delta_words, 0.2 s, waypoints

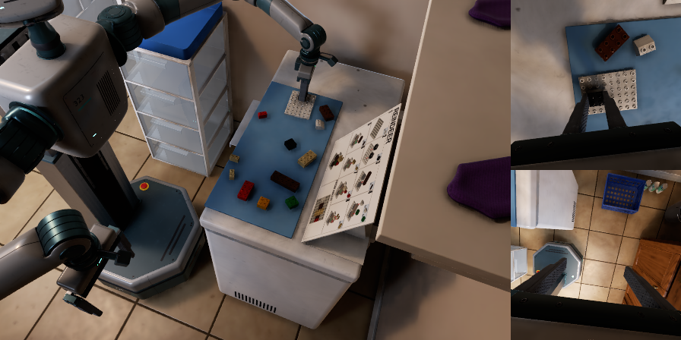R -310 844 251, 0 100 0, -34 0 -94, 128. L 200 1037 1033, 1 100 1, -30 1 -95, 30. Base. Camera 1927, 1 84 55, 100 -1 0

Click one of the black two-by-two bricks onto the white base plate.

R right 2 away 1 tipaway 0 L right 1 up 5 tipleft 1 close 30 B500500500
